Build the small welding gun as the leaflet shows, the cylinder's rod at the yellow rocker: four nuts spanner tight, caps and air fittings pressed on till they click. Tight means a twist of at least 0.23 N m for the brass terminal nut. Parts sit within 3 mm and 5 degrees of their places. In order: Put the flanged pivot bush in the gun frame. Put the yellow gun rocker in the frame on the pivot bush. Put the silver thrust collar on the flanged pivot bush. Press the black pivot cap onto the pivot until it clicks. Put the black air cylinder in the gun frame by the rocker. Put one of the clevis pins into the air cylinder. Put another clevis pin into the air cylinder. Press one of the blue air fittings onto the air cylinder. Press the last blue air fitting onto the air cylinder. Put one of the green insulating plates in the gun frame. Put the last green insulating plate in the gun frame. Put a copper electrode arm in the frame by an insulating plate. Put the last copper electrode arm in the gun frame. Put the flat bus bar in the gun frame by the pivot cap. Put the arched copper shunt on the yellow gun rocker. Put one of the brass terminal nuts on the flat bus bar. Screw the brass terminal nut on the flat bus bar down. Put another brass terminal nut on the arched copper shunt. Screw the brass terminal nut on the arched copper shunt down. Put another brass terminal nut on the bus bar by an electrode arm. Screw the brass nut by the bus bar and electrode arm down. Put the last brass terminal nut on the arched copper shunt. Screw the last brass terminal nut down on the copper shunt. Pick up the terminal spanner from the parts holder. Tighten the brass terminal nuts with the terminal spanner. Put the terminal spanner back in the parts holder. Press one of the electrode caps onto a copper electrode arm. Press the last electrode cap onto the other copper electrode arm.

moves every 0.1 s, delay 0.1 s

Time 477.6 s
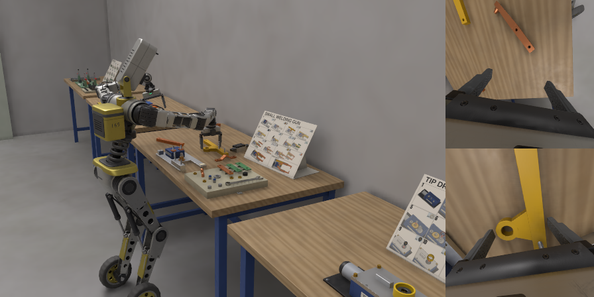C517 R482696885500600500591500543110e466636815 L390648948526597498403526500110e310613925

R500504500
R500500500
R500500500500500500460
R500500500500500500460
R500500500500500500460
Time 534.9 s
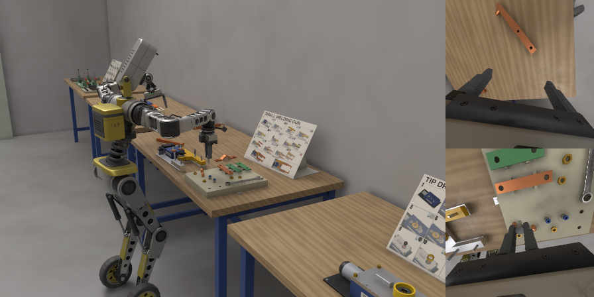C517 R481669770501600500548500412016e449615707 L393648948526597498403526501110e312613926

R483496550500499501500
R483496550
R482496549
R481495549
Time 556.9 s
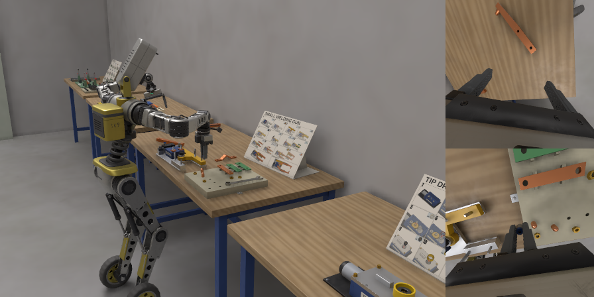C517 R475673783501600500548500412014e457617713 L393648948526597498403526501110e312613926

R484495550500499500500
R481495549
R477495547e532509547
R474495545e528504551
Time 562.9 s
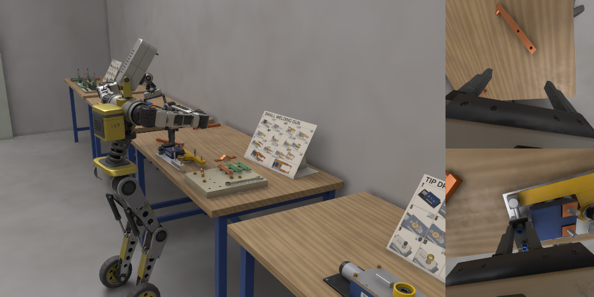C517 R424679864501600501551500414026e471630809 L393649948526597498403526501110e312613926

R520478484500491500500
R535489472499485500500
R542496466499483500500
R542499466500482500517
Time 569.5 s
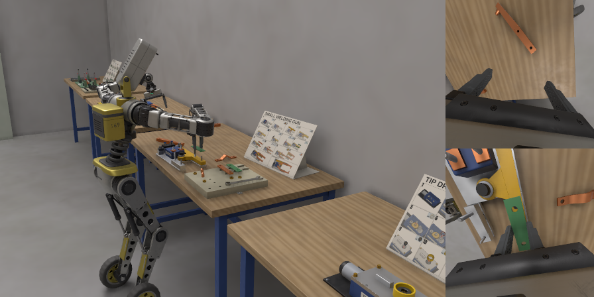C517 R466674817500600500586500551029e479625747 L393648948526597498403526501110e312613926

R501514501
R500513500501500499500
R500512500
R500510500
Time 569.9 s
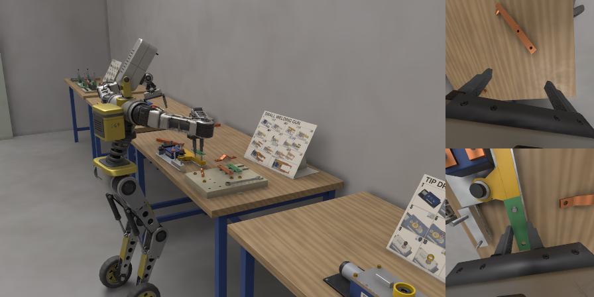C517 R466680818500600501586499551029e479627746 L393648948526597498403526501110e312613926

R500507500
hold
hold
hold
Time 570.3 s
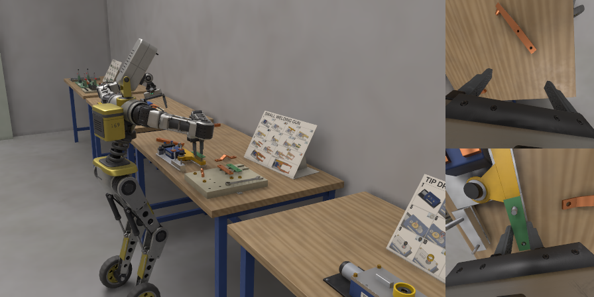C517 R466683818500600501586499551029e479628746 L393648948526597498403526501110e312613926

R500505500
R500511500
R500513500
R500512500
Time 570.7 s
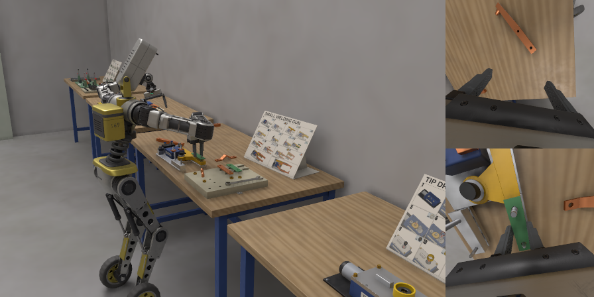C517 R466686818500600501586499551029e478629746 L393648948526597498403526501110e312613926

R500507500
hold
R500501500
hold
R500501500500500500511
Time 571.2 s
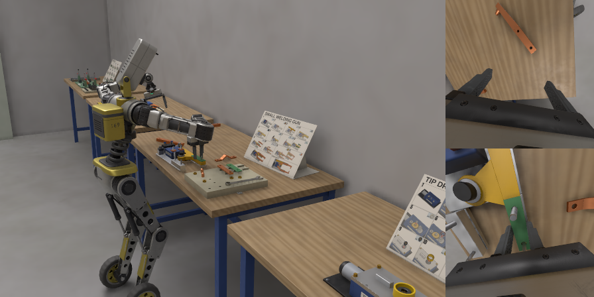C517 R466688818501600501586499551029e478630746 L393648948526597498403526501110e312613926

hold
hold
hold
R500497500
R500484500
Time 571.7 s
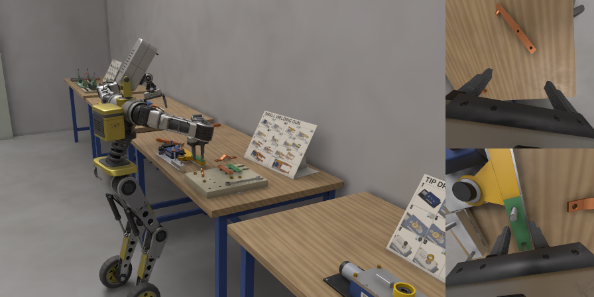C517 R466688818500600501586499551040e478630746 L393648948526597498403526501110e312613926

R502471498
R513471489
R525478478
R534489470499501501500
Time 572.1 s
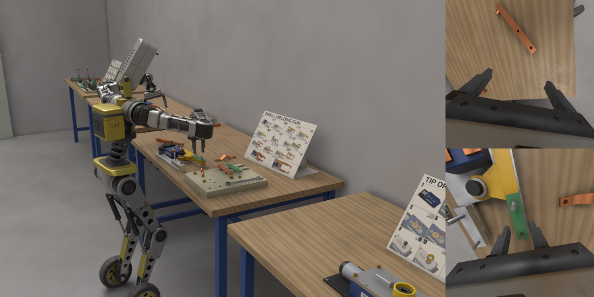C517 R470678814501600501586499551040e477625740 L392649948526597498403526501110e312613926

R539498467500502500503
R540503466
R540504466500501500500
R539504466
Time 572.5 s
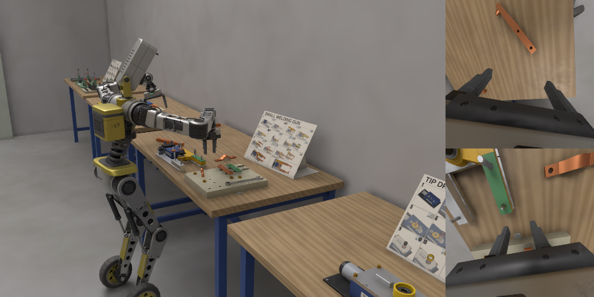C517 R487677800500600501587499549043e470623728 L393648948526597498403526501110e312613926

R539504466499501500500
R540504466499502500500
R539504466
R535504470500501499500
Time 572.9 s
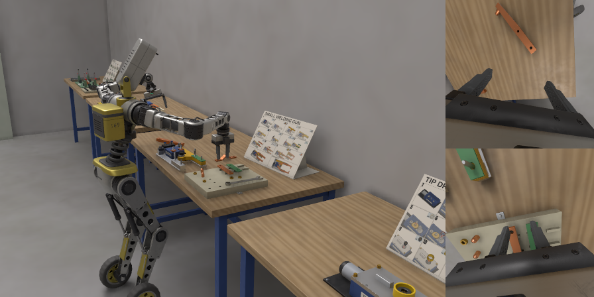C517 R505678785499600501588500547043e467622723 L393648948526597498403526501110e312613926

R529503475
R517501486
R505500496
R500500500
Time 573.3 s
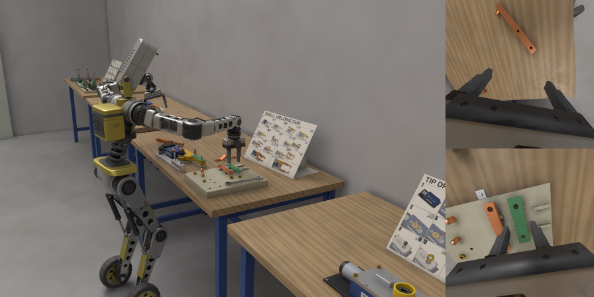C517 R515679776500600501588500547043e466622722 L393648948526597498403526501110e312613926

hold
hold
R500508500500501500500
R500515499
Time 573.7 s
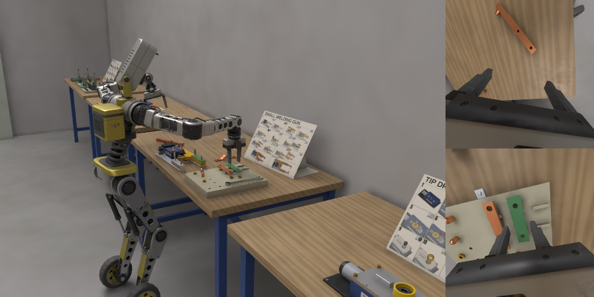C517 R515681776500600501589500546043e466622722 L392648948526597498403526501110e312613926

R500517499
R500516500
R499510500e501498500
R500503500
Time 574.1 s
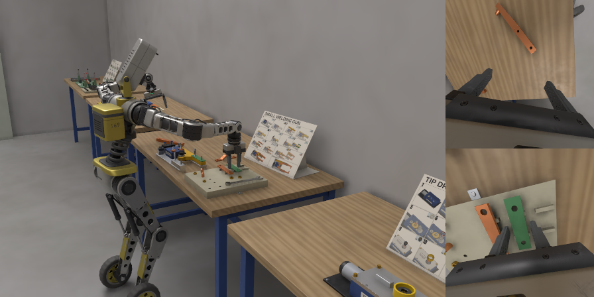C517 R515687775500600500589500546043e466622723 L393649948526597498403526501110e312613926

hold
R500500500500501500460
R500500500500501500460
R500500500500500500463
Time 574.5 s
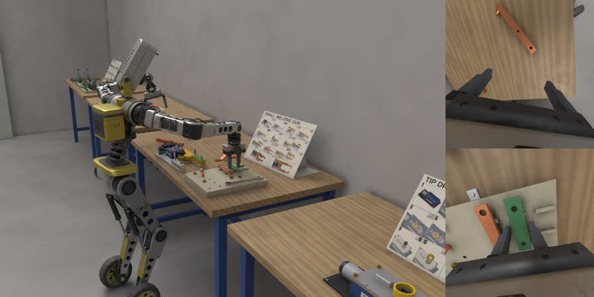C517 R515687775500600501589500545029e466622723 L393648948526597498403526501110e312613926

hold
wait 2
R500487500
R500477500
R500483500
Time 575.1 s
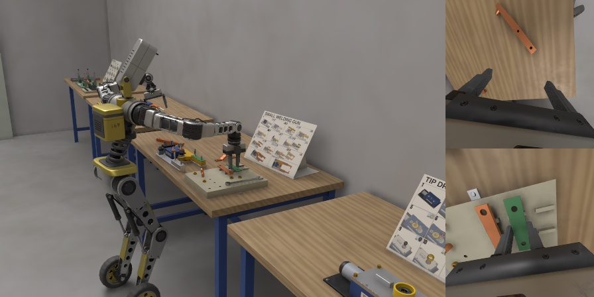C517 R515683775500600501589499545029e466621722 L393648948526597498403526501110e312613926

hold
hold
hold
hold
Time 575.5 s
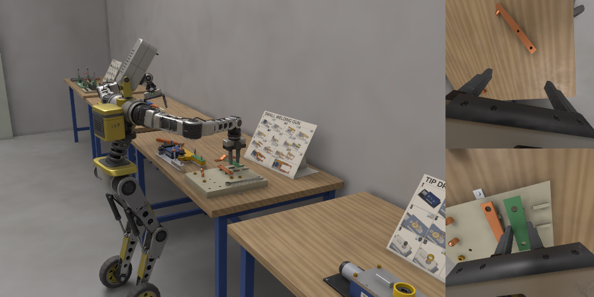C517 R515681775500600501589500545029e466621722 L393648948526597498403526501110e312613926

B500500504
B500500511
B500500518
B500500525
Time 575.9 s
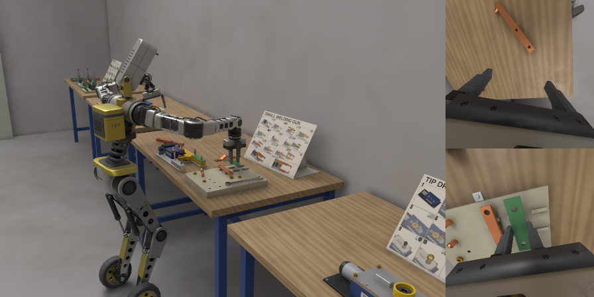C517 R516681780500600501588500548029e469621725 L388648949526597499403526498110e309613925

R500500501 L499500500 B500500533
B500500540
B500500546
B500500552
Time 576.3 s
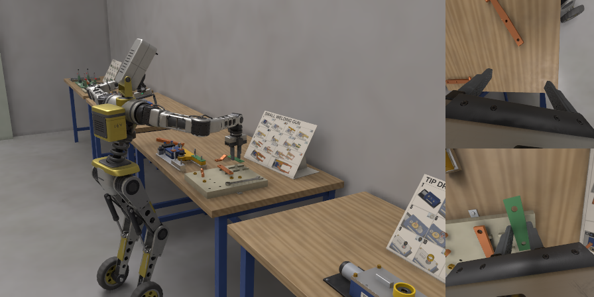C517 R518681799500600501581500558029e478621739 L371648950526597502404526486110e295613917

R500499501 L499500500 B500500557
B500500562
B500500567
B500500572
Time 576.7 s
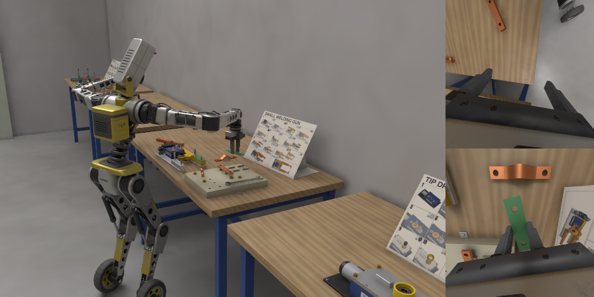C517 R516681828500600501569500573029e488621762 L343648949525597507409526468110e275613901

B500500575
B500500577
L499500500 B500500579
R500500500500499500500 B500500581
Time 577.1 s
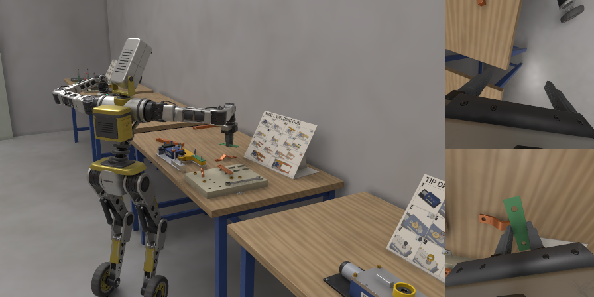C517 R507681864500600500550500587029e495621792 L309648940523597512419526448110e254613877

B500500582
R499500500 B500500582
B500500581
R500500500 B500500579
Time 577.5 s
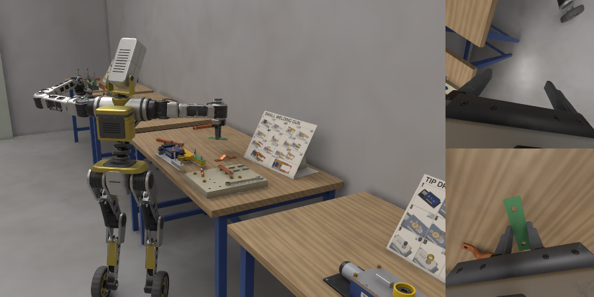C517 R487681898500600500525500597029e494621826 L277648921519597518435526429110e240613847

B500500577
B500500575
B500500571
B500500567
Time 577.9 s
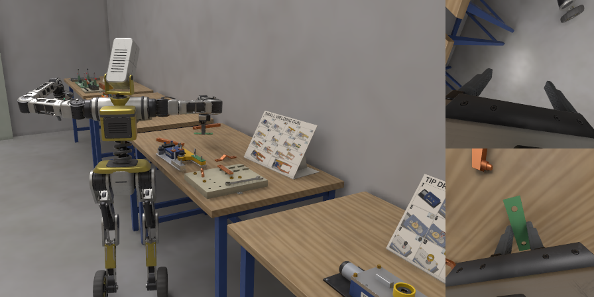C517 R463681924500600500502500600029e486621856 L253648898514597522453526416110e234613817

B500500563
L501500501 B500500558
B500500552
R501500499 B500500546
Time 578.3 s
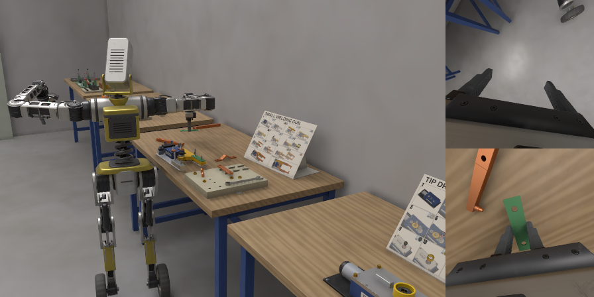C517 R440681940500600500484500599029e475621877 L238648876510597524469526409110e234613793

B500500540
B500500533
B500500526
R501500500500501500500 B500500518
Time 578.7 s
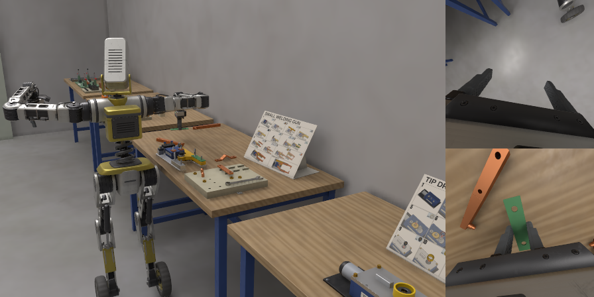C517 R425681947500600500474500596029e467621888 L231649863508597525479526406110e236613780

L500500501 B500500511
R501500500
L501500501
hold
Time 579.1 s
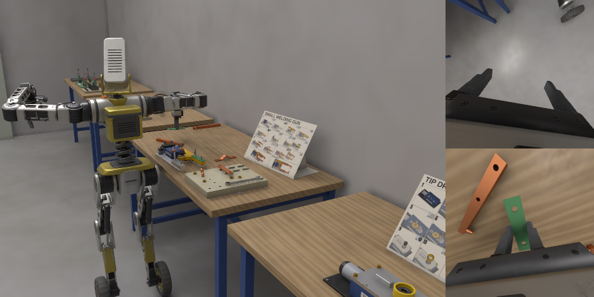C517 R423681948500600500473500596029e466621890 L230649860507597525481526405110e236613778

hold
hold
B501500500
B507500501
B517500502
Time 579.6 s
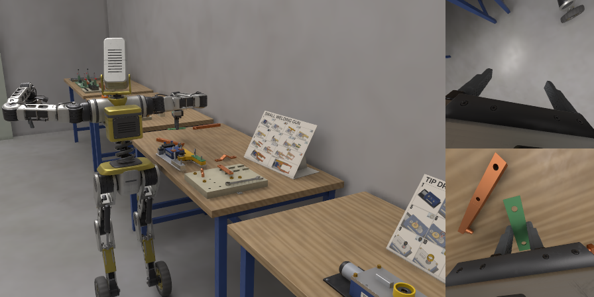C517 R423680948499600500473500596029e465621891 L230648861507597525481526405110e236613778

B529500503
B539500504
B548500506
B555500507
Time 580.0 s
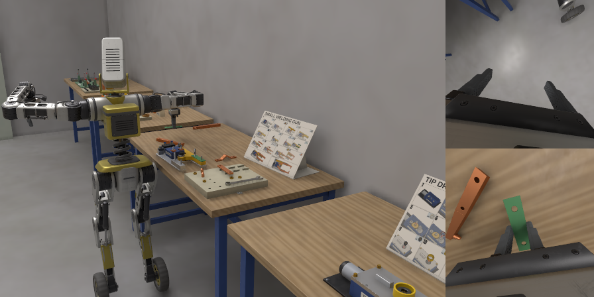C517 R413680964499600500471500596029e457621906 L222648874507597525482526405110e229613791

B560501507
B563501507
B564500507
B563500507
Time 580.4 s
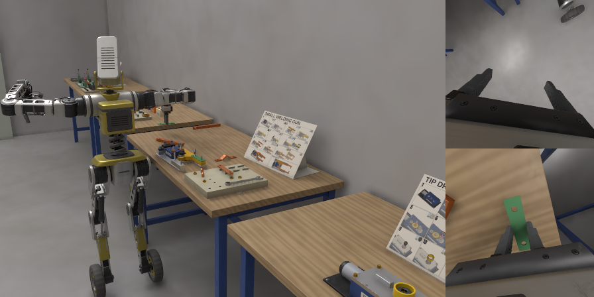C517 R397681990500600500469500595029e442621933 L208649896506597525484526405110e216613813

B559500507
B554501506
B547501505
B539500504
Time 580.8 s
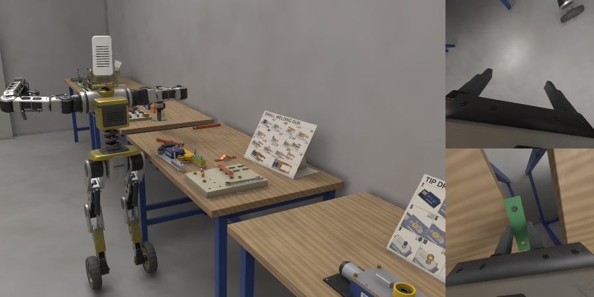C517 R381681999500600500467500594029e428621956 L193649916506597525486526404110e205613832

B529500504
B518500502
hold
hold
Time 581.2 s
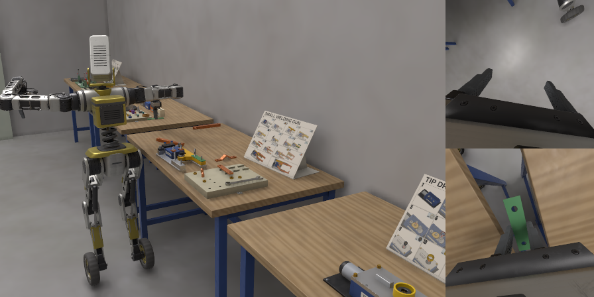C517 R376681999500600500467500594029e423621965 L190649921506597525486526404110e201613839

hold
hold
hold
hold
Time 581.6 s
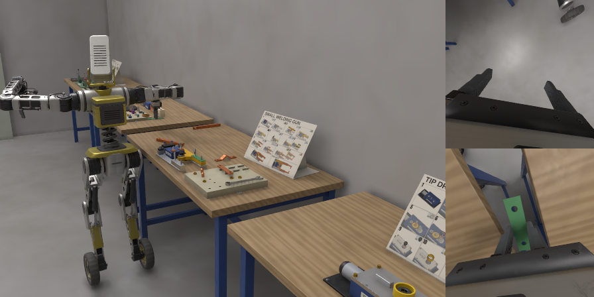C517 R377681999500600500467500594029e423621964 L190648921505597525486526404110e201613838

hold
B500500498
B500500494
B500500487
B500500479
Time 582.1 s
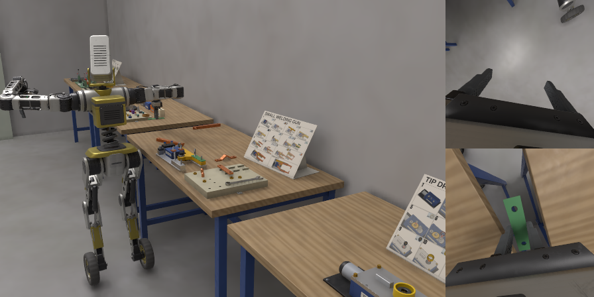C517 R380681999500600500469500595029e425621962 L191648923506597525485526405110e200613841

R501500500 L500500501 B500500471
B500500465
L501500501 B500500459
B500500453
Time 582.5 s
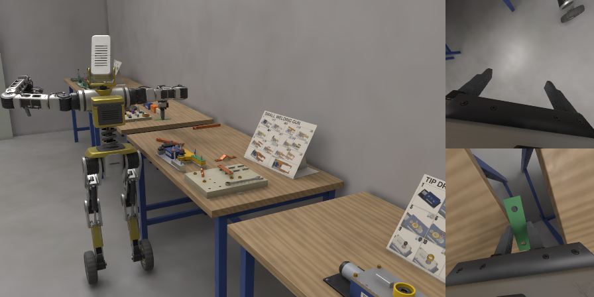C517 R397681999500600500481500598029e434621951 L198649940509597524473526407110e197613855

B500500447
R501500499 B500500442
B500500437
B500500433
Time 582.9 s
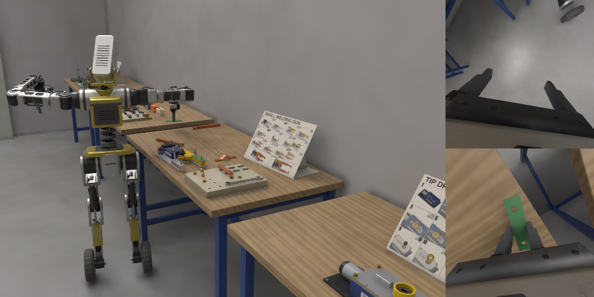C517 R418681998500600500496500600029e446621931 L211649960513597522458526413110e196613878

B500500429
B500500425
B500500422
L501500500 B500500420
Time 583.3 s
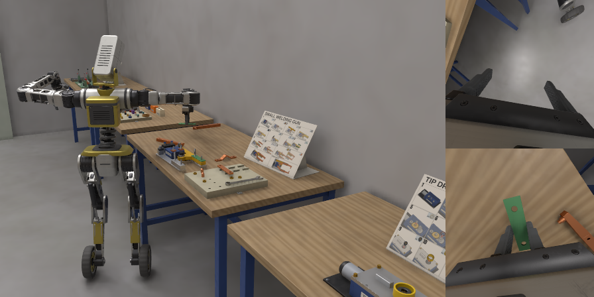C517 R444681974500600500519500598029e456621902 L233649984518597519440526425110e200613908

B500500419
B500500418
B500500418
B500500419
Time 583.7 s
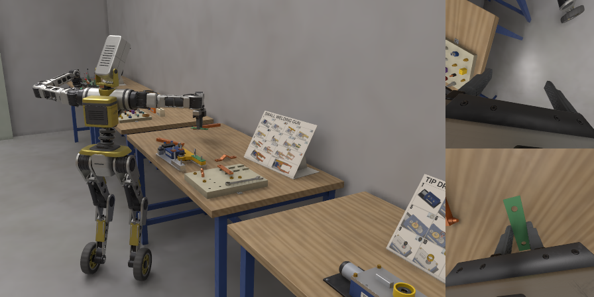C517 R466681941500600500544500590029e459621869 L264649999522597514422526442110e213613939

B500500420
B500500421
B500500423
B500500426
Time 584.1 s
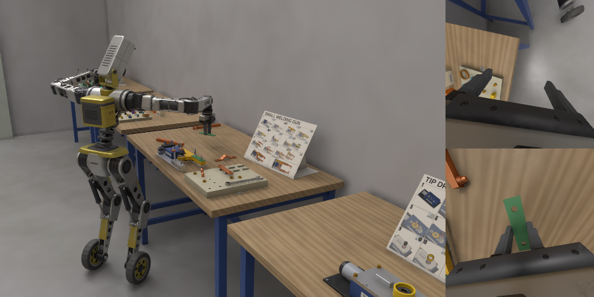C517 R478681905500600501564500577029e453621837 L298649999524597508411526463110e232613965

B500500429
B500500433
B500500438
B500500444
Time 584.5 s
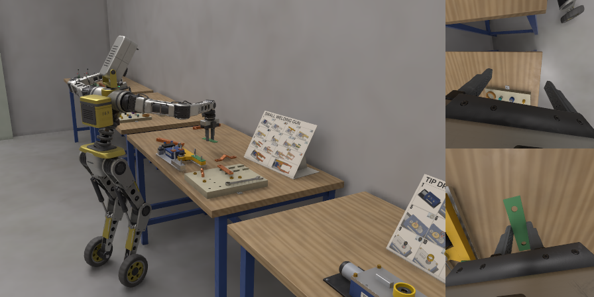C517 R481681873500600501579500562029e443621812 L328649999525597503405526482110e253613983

L499500501 B500500449
B500500454
B500500460
R500500501 B500500467
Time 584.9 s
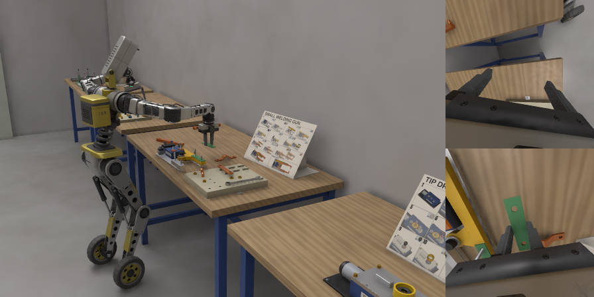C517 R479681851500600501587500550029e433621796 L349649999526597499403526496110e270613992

B500500474
L499500500 B500500481
B500500488
R500500501 L499500500
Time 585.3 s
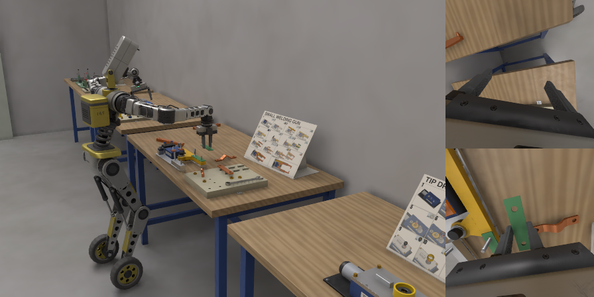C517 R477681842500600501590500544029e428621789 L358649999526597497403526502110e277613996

hold
hold
hold
hold
R493489492
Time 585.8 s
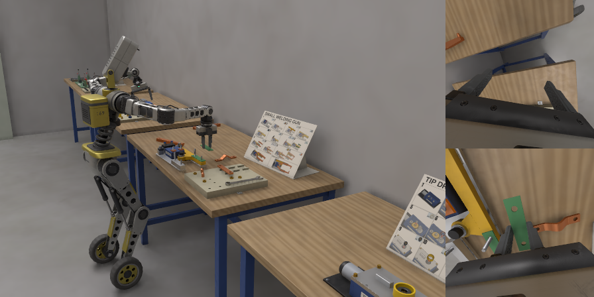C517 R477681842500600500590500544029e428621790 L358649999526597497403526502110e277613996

R484478483500499500500
R476479475
R470487469500498500500
R467494465
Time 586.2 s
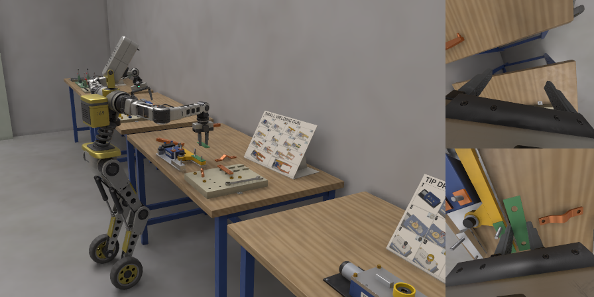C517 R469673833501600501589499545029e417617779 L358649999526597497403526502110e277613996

R466498464500498501500
R466500464500498501500
R466501464500498501500e454492479
R466500464
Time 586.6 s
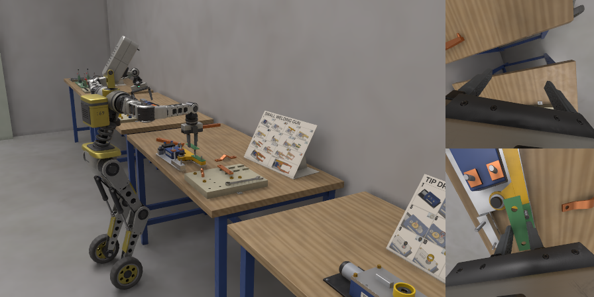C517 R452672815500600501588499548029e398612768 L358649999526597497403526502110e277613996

R467500466500498500500
R473503473
R482505481
R490505489499499501500
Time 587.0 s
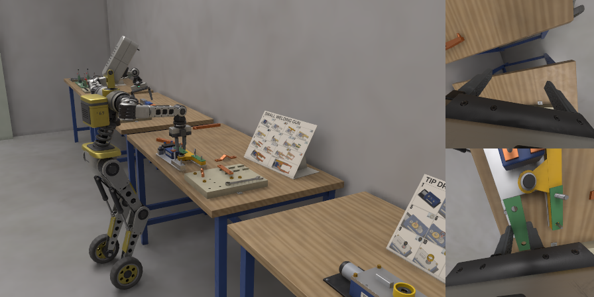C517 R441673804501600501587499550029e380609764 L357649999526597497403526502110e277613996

R496502495
hold
R500500499
hold
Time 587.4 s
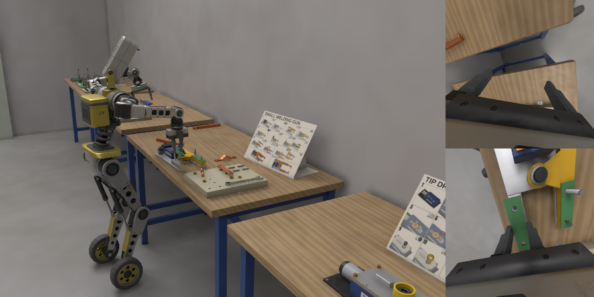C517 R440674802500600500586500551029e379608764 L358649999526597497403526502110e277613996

hold
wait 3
R500506500501500500500e501505500
R500513500
R501514500
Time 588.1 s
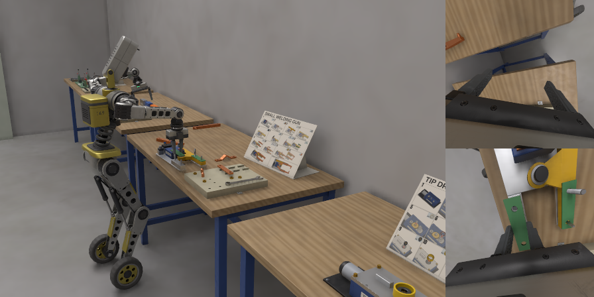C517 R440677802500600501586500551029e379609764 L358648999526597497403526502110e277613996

R500512500
R500512500
R500511500
R500507500
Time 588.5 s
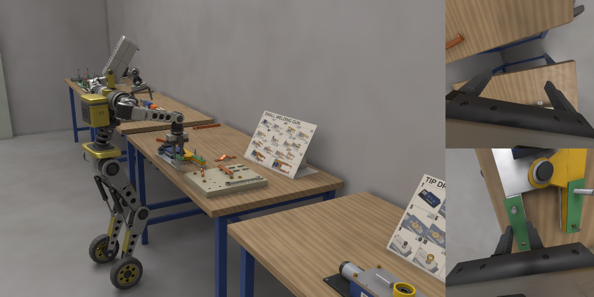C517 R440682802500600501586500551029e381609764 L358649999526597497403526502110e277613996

hold
hold
hold
R500505500
R500511500
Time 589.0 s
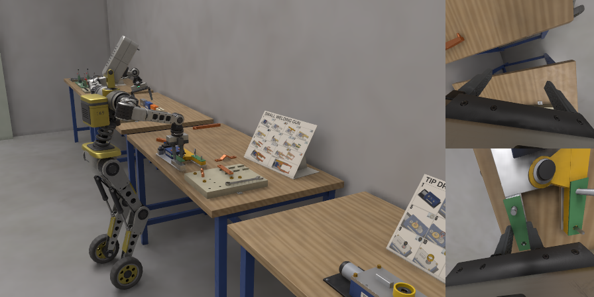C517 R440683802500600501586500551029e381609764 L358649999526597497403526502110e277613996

R500513500
R500512500
R500507500
hold
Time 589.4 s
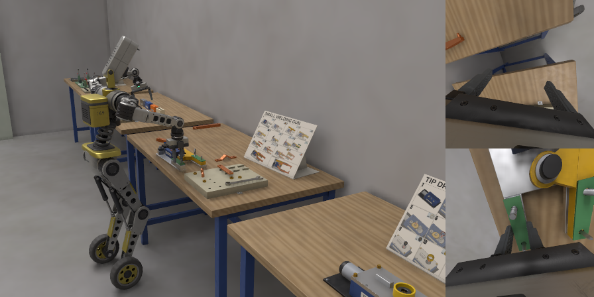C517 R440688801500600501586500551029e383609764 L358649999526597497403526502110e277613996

hold
R500502500501500500511
hold
hold
